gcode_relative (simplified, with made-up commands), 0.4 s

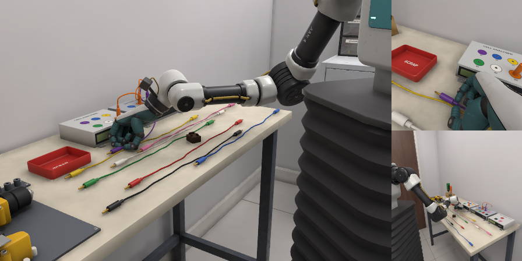R 487 -427 -3, 34 34 -88, 71 -70 0, 1, tips 18 34 106, 19 57 108, 6 44 74, -10 40 66, -21 39 60. Base. Camera 575 546 390, -27 -90 -33, -96 29 -1

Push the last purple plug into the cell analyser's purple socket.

G91 G1 X0.0 Y0.0 Z0.0 A0.0 B0.0 C0.0 S0.0
M100 (thumb) 0.5 3.1 -0.8
M100 (index) 0.1 -3.6 -2.1
M100 (middle) 0.0 0.0 -1.6
M100 (ring) 0.0 0.1 -1.4
